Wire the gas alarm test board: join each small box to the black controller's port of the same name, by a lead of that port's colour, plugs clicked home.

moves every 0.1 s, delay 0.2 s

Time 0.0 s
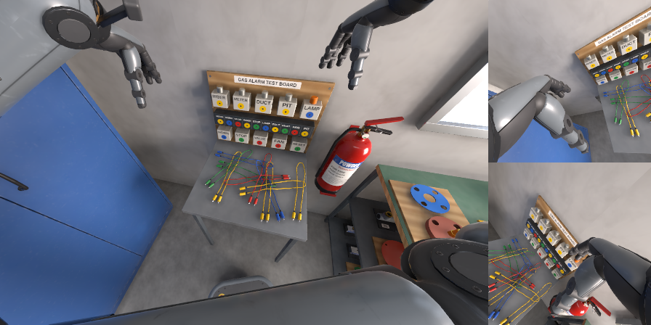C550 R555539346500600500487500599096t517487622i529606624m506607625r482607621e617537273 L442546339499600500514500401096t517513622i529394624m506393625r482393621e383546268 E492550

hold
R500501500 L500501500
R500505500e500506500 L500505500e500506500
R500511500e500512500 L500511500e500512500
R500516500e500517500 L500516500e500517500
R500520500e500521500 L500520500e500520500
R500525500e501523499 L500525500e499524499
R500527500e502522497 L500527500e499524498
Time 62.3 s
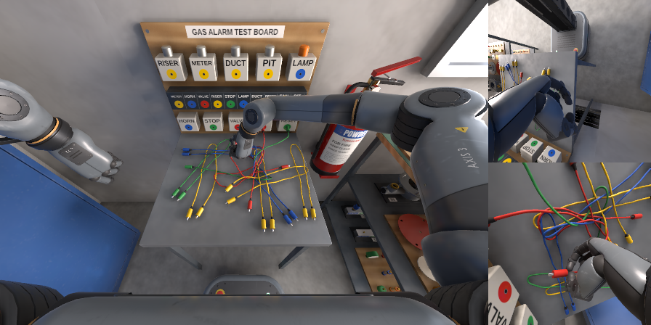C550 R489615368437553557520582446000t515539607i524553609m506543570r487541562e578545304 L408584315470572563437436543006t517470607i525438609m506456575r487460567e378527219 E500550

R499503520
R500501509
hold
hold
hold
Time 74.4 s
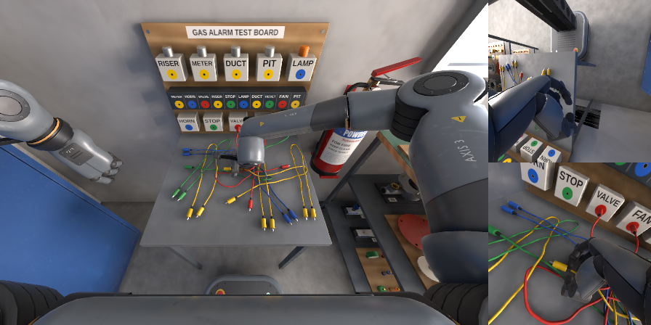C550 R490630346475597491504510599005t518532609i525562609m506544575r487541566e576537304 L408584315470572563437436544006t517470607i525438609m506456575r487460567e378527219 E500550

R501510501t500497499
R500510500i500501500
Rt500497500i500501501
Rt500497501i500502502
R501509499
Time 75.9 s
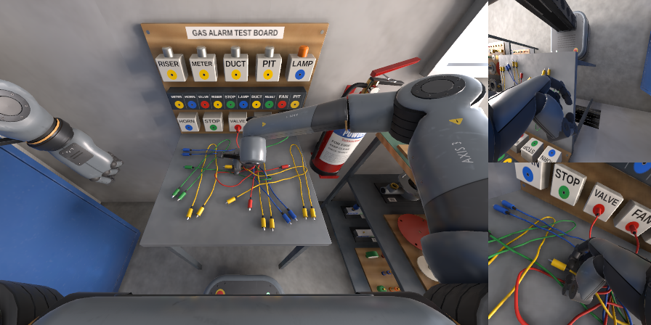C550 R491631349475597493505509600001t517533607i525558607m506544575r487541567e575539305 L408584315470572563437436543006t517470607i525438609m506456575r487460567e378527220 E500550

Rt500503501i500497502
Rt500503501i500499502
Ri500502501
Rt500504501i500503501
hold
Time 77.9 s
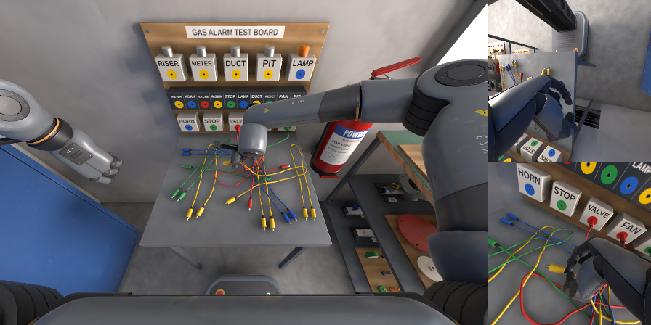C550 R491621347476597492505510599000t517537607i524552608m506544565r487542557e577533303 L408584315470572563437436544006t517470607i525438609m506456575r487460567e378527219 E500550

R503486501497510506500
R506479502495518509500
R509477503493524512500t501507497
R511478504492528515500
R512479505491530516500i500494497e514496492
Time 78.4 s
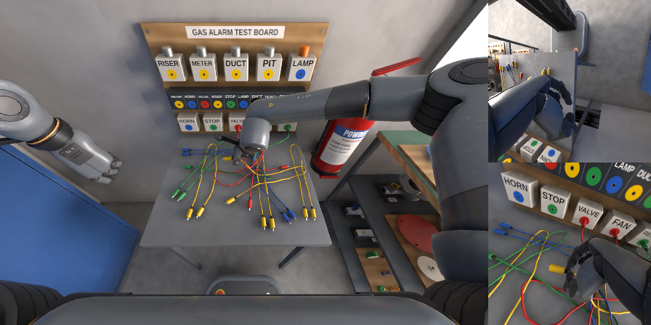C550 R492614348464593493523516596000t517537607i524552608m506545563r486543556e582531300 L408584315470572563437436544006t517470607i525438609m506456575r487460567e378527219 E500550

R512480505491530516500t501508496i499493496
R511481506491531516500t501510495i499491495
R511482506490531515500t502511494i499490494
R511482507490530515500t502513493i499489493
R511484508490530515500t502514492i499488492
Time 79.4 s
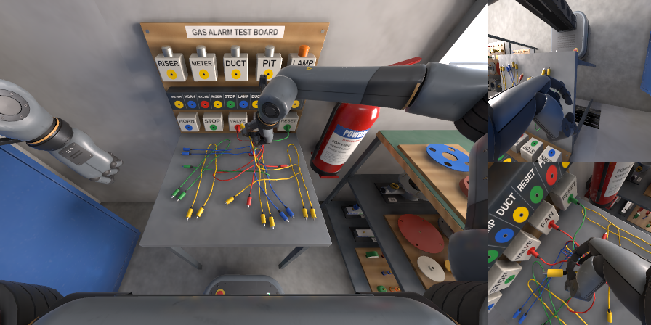C550 R503593358428561534568572514000t516540606i524549607m506545563r486543556e593530294 L408584315470572563437436543006t517470607i525438609m506456575r487460567e378527219 E500550

R506491519491522511500t503513493i499488492
R505494522493516507500
R503496523496510504500
R502498523t503513493
R501500517
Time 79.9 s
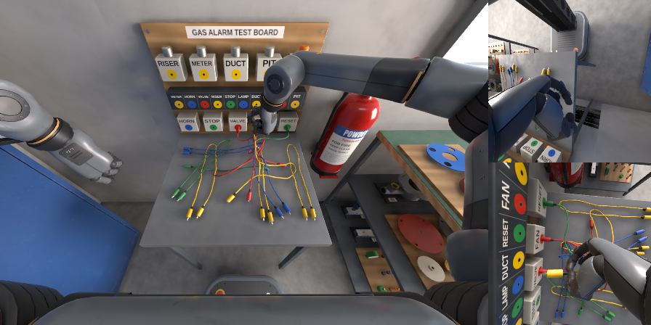C550 R507587369435555553550583475000t516541607i524549608m506545563r486543556e591532296 L408584315470572563437436543006t517470607i525438609m506456575r487460567e378527219 E500550

hold
R501500501
hold
hold
hold
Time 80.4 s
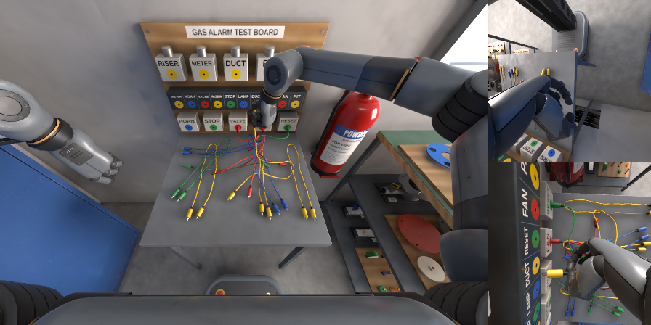C550 R508587375436554554549583474000t516541607i524549608m506545563r486543556e589533298 L408584315470572563437436543006t517470607i525438609m506456575r487460567e378527219 E500550

hold
hold
R508494492498502503500i499488492
R518490484495505506500t503506496i500495496m500499504r500499503
R527491478491510510500t501496500i500507500m500499508r500500506
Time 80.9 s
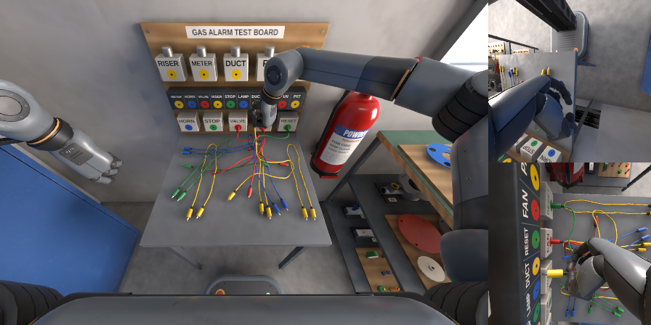C550 R508587374436554554548584474000t516541607i524549608m506545563r486543556e591533296 L408584315470572563437436544006t517470607i525438609m506456575r487460567e378527219 E500550

R531494473488515513500t501490501i501513501m500500508r500500507
R534496470486519514500t501488502i501514502m500500506r500499506
R535497469484522514500t501489501i501511501m500500505r500499505
R536498467484525514500t500496500r500498504
R535498467485526512500i500501500r500499502
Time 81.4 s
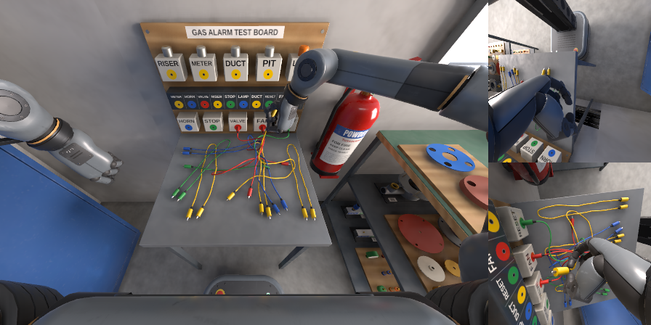C550 R524583361440552561519583448005t517531608i525562609m506544572r487541564e608533281 L408584315470572563437436544006t517470607i525438609m506456575r487460567e378527219 E500550

R534499468486528509500t500502500i500498500
R533500468487529506500i500497500
R532500469488529503500
R533500469489531500500
R534500469491531497500
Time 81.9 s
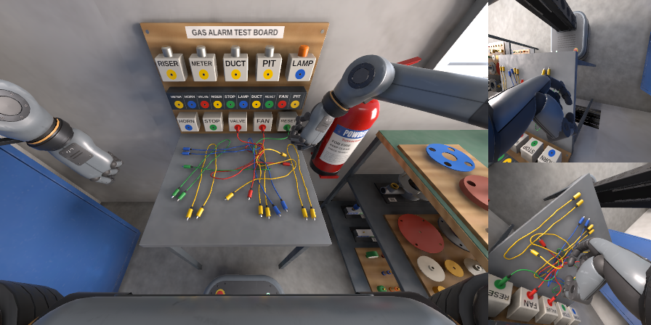C550 R544583343465559573472567431007t517530607i525563609m506544575r487540567e620530259 L408584315470572563437436544006t517470607i525438609m506456575r487460567e378527219 E500550

R534500469492530495500
R533500470493527494500
R532501471494525492500
R528501474495520492500
R526501477497516493500
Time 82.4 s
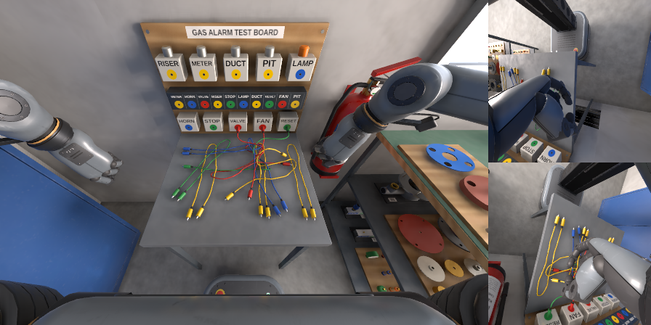C550 R564583326511571570441561447006t517530607i525563609m506544575r487540567e623526240 L408584315470572563437436544006t517470607i525438609m506456575r487460567e378527219 E500550

R523502481498509496500
R519501484
R511501490e499502484
hold
hold
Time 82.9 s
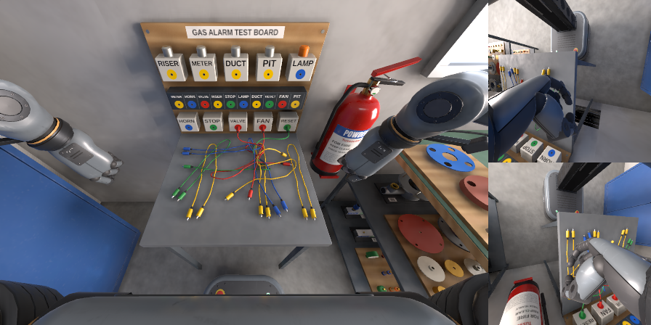C550 R577584315530572563437564457006t517530607i525563609m506544575r487540567e622525227 L408584315470572563437436544006t517470607i525438609m506456575r487460567e378527219 E500550

hold
R496499508500495497500
R492499515501488493500
R489505519502481488500
R488510520502475485500
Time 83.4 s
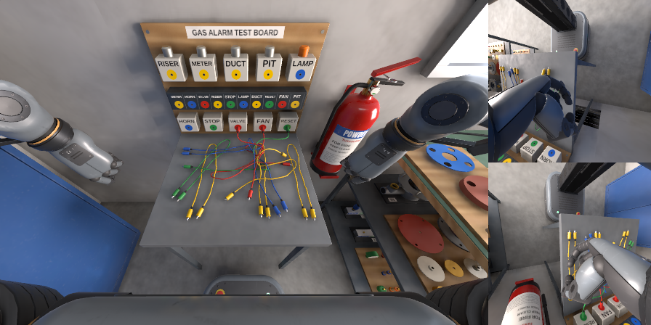C550 R576584317528571565442566453006t517530607i525563609m506544575r487540567e623526233 L408584315470572563437436543006t517470607i525438609m506456575r487460567e378527219 E500550

R489513520502470483500
R490514519501468482500
R490513518500467482500
R490513518500466482500
R491514518499466482500
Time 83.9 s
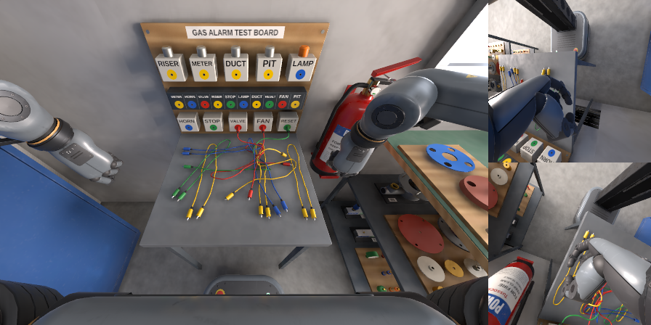C550 R569590328510563577494578437006t517530607i525563609m506544575r487540567e622527251 L408584315470572563437436543006t517470607i525438609m506456575r487460567e378527219 E500550

R492514518498467482500
R492514518498467482500
R492514518497467482500e492501521
R491514518496467482500e491503522
R490514519496467482500e491504521
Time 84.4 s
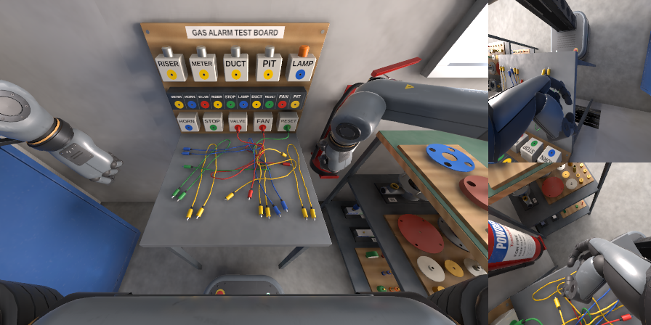C550 R564598338483567572558566452006t517530607i525563609m506544575r487540567e618530264 L408584315470572563437436543006t517470607i525438609m506456575r487460567e378527219 E500550

R490516519496467482500
R490516519496468482500
R490517519495468481500
R489519519494469481500
R489521519494470481500
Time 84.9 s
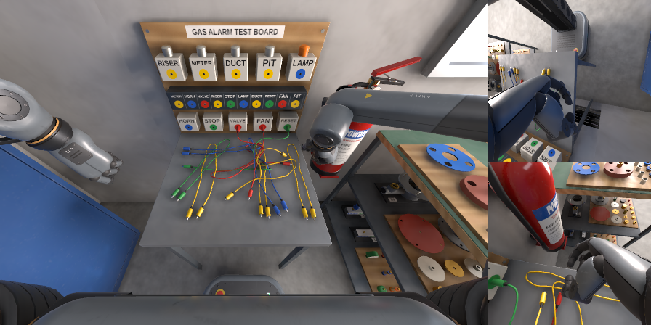C550 R558607348470581550593536497006t517530607i525563609m506544575r487540567e612533276 L408584315470572563437436543006t517470607i525438609m506456575r487460567e378527219 E500550

R489521518495472482500
R490522516495475483500
R492521513496480486500
R494522510497487491500e487506514
R496521506499494496500e489505511
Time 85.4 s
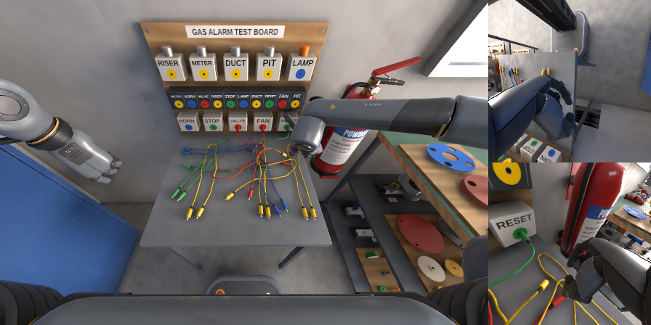C550 R553619357481595526589506545006t517530607i525563609m506544575r487540567e604537288 L408584315470572563437436543006t517470607i525438609m506456575r487460567e378527219 E500550

R497513502500498499500e494505506
R499504500
hold
hold
hold
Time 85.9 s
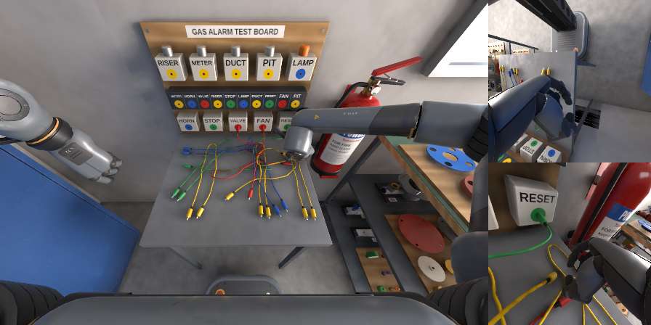C550 R551626360485596522585501552006t517530607i525563609m506544575r487540567e601539291 L408584315470572563437436544006t517470607i525438609m506456575r487460567e378527219 E500550

hold
R500497486
R501495472499499500500
R501492466496492501500
R501491465492484503500
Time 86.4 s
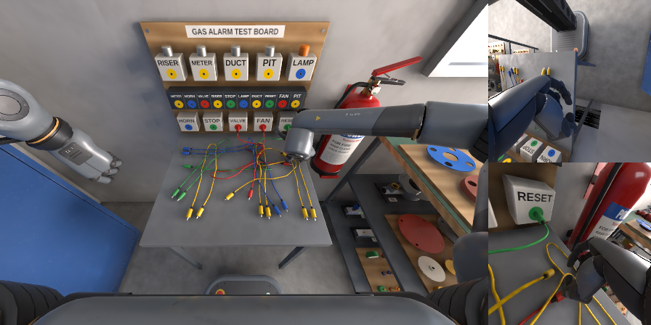C550 R551625354484596522585502553006t517530607i525563609m506544575r487540567e603537288 L408584315470572563437436544006t517470607i525438609m506456575r487460567e378527219 E500550

R502489468490476504500
R503488475490469504500
R503495494493465504500
R502503515498465504500
R502509530503468503500
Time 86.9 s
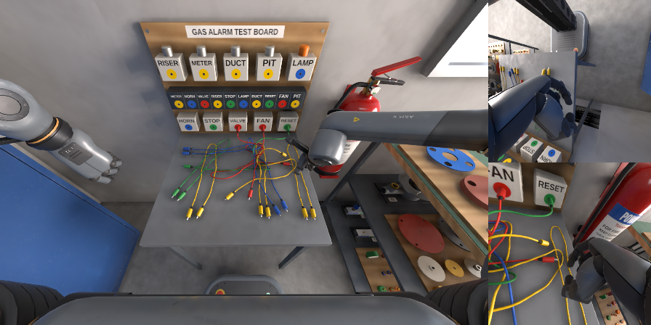C550 R552620340475597497551516585006t517530607i525563609m506544575r487540567e615532272 L408584315470572563437436543006t517470607i525438609m506456575r487460567e378527219 E500550

R501511536507472501500e497507509
R500510538506482501500
R500508538503492500500
R500506534502498500500
R500504527
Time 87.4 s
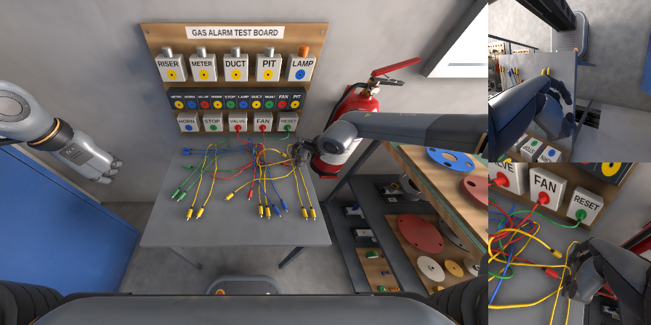C550 R552625357475597493512511599006t517530607i525563609m506544575r487540567e613537277 L408584315470572563437436543006t517470607i525438609m506456575r487460567e378527219 E500550

R500502515
hold
hold
R500500500
R500501501500501500500
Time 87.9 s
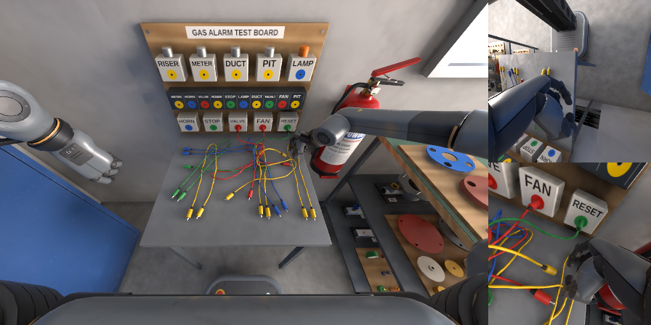C550 R552626365475597494512510599006t517530607i525563609m506544575r487540567e610539281 L408584315470572563437436543006t517470607i525438609m506456575r487460567e378527219 E500550

R497503500500505500500
R493505499500509500500
R491505500500511500500
R492505500500511500500
R494508500500507500500
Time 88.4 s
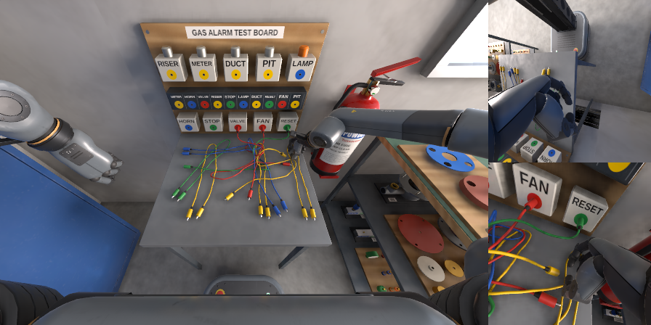C550 R550628365474597497523510597006t517530607i525563609m506544575r487540567e608539283 L408584315470572563437436543006t517470607i525438609m506456575r487460567e378527219 E500550

R496511500
R499511499
R499510498
R499511498i500501502
Ri500501503
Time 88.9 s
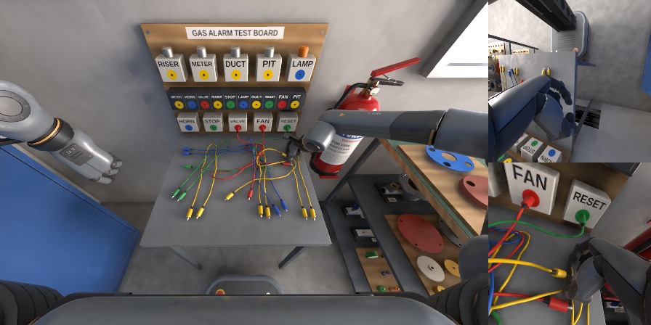C550 R548631366474597500529508595006t517530607i525561607m506544575r487540567e606541286 L408584315470572563437436543006t517470607i525438609m506456575r487460567e378527220 E500550

Ri500502504
hold
Ri500503505
Ri500504505
hold
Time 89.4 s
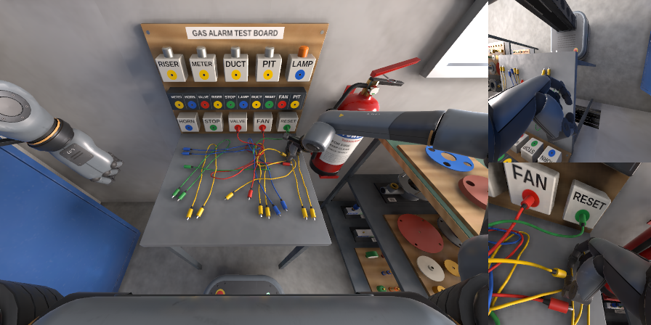C550 R548631366474597500529508595005t517530607i525561607m506544575r487540567e606541286 L408584315470572563437436543006t517470607i525438609m506456575r487460567e378527220 E500550

R500510497i500505505
R503509497
R504509497i501506505
R504511497e498500502
hold
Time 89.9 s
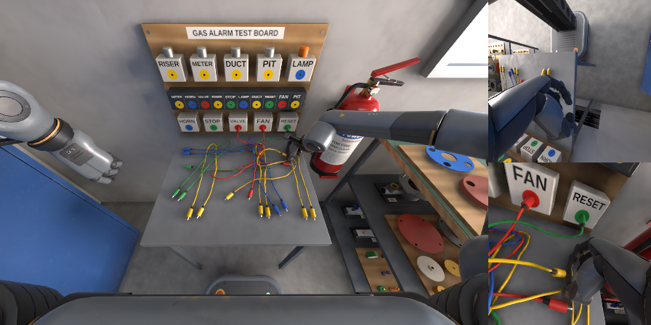C550 R549631366474596500529508595005t517530607i525561608m506544575r487540567e607541285 L408584315470572563437436543006t517470607i525438609m506456575r487460567e378527220 E500550

hold
Ri501507505
R501510497t500500501
R499510496 L501500502
R498511497
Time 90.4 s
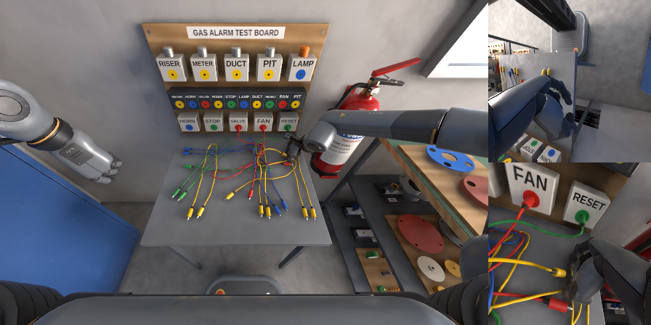C550 R549630366474596500529508595006t517530607i525562609m506544575r487540567e607539286 L408584315470572563437436543006t517470607i525438609m506456575r487460567e378527220 E500550

R498512498
hold
Rt500499500
L500501501
hold
Rt500499499
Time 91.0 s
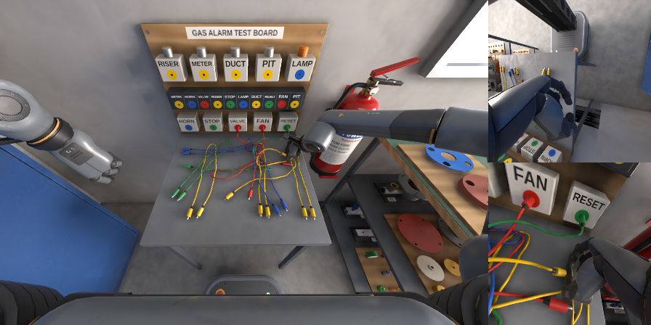C550 R548631366474597500529507595006t517530608i525562609m506544575r487540567e606539286 L408584315470572563437436543006t517470607i525438609m506456575r487460567e378527220 E500550

R498513498
Rt500503500i500500503
R498513497t500504500i500496501
R499513497t500504500 L500501503
Rt500504500i500501501
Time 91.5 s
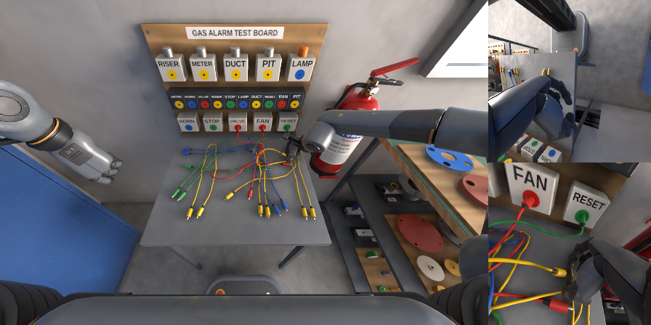C550 R548631366474597501530507595005t517531607i525561608m506544575r487540567e606540286 L408584315470572563437436543006t517470607i525438609m506456575r487460567e378527220 E500550

hold
Rt500503500
Rt500503500i500502502
Rt500503500i500502502
Rt500504500i500502502
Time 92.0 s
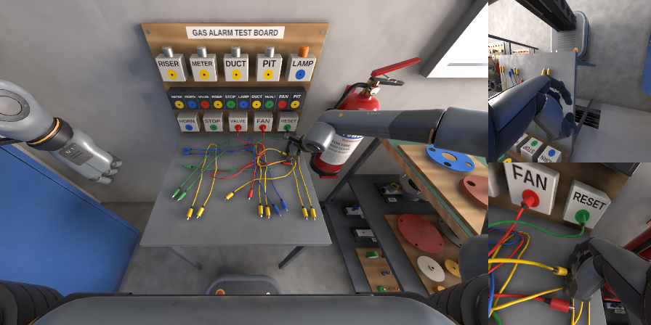C550 R548631366474597500530508595001t517535608i525561607m506544575r487540567e606540286 L408584315470572563437436543006t517470607i525438609m506456575r487460567e378527220 E500550

Ri500503502
Rt500503500
Rt499503500
Ri500503503
hold
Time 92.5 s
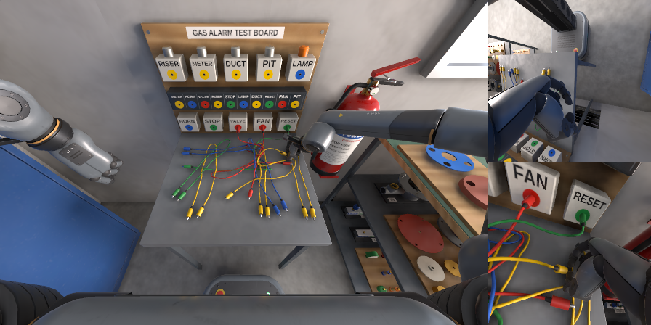C550 R548631366474597500530508595000t518538607i525563606m506544575r487540567e606540286 L408584315470572563437436543006t517470607i525438609m506456575r487460567e378527220 E500550

Rt500502500
Rt500503500
hold
hold
hold
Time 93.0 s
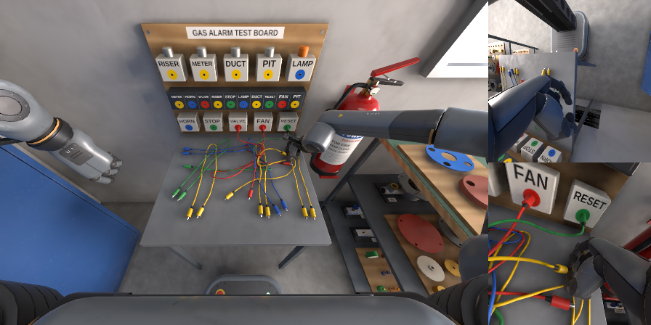C550 R548631366474597500530508595000t518540607i525563606m506544575r487540567e606540286 L408584315470572563437436543006t517470607i525438609m506456575r487460567e378527220 E500550

Rt499502501
hold
Rt499503500
Rt500503500
hold
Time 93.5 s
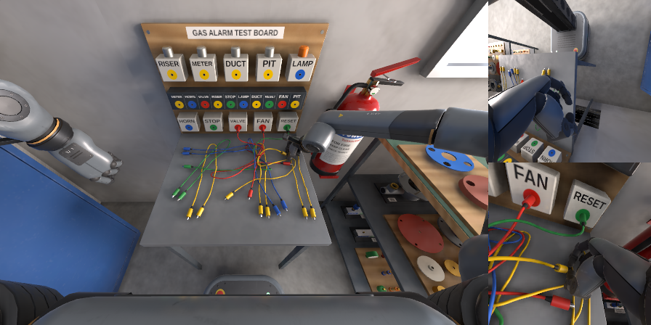C550 R548631366474597500530508595000t518542607i526563606m506544575r487540567e606540286 L408584315470572563437436543006t517470607i525438609m506456575r487460567e378527220 E500550

Rt500503500
hold
Rt501503498i500498501m500500499r500500499
Rt501508495i499493499m500500497r500500497
R499511498t502513491i499488496
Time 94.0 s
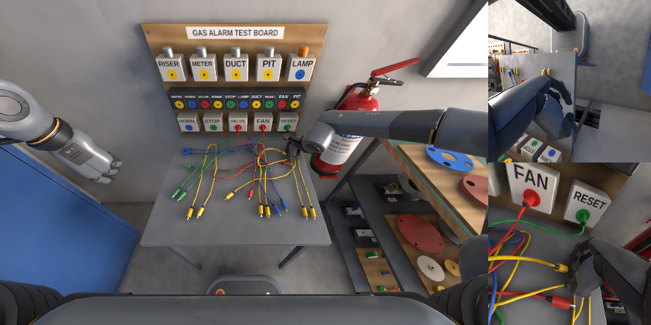C550 R548631366474597500530508595000t518544607i526563606m506544575r487540567e606540286 L408584315470572563437436543006t517470607i525438609m506456575r487460567e378527220 E500550

R499506497t502512493i499490497m500500497r500500497
R499501495i499491498m500500497r500500497
R498492496t502509495i499491497m500500497r500500497
R498483498t503509495i499490497m500500497r500500497
R498477500t503510494i499490496m500500497r500500497
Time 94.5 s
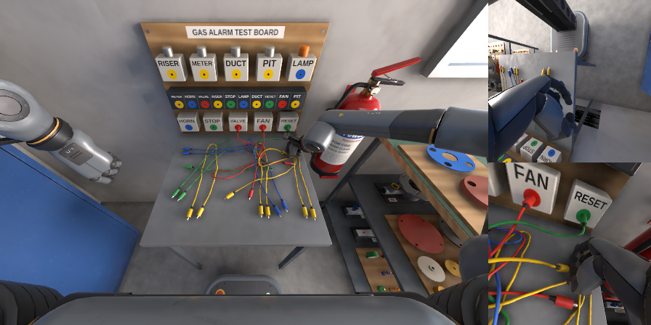C550 R548630364474597499529509595000t517550604i525558606m506544570r487540562e607539285 L408584315470572563437436544006t517470607i525438609m506456575r487460567e378527219 E500550

R498478499t504511494m500500497
R499486500i499490495m500500497r500501498
Rt504508494m500500497r500501498
Rt504506494
R500500500m500501498r500501499 L500500500
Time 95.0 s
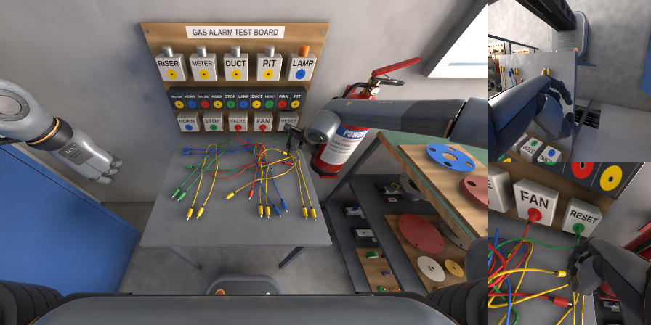C550 R547621364474597498529509595000t515551605i525556607m506544566r487541558e608535283 L408584315470572563437436543006t517470607i525438609m506456575r487460567e378527219 E500550

R504503500t504503496i500493496m500501500r500500501
R509507500t502492501i500501500m500500505r500499505
R513511500t500482503i501508502m500499509r500498507
R513511501t500481503i501510503m500500508r500498507
R509508500t501486502i501508502m500500506r500500505
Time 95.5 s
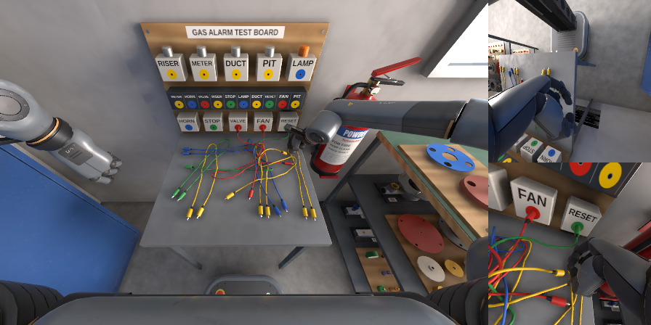C550 R549623364474597498529510595000t515546604i525555606m506544567r487541560e609537282 L408584315470572563437436543006t517470607i525438609m506456575r487460567e378527219 E500550

Ri500503501
Rm500500502
R500500500t501500500i500499500m500500501
Rt500498500i500501500
R501498500499505504500t500499500
